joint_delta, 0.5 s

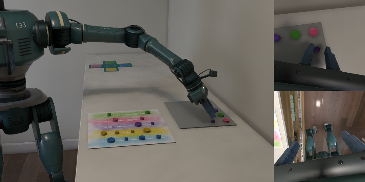R joints 113 28 -85 112 -65 96 -94, 347 -60 281, 0 0 -100, 0 -100 0, 110. L joints 79 74 -99 63 -113 46 52, 503 691 47, 38 43 -82, 75 -66 0, 29. Torso joints 418. Base. Camera 1334 -53 510, -85 42 -33, 45 90 0

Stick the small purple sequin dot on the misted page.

R500500500499500500500500 L486489499476509482492500
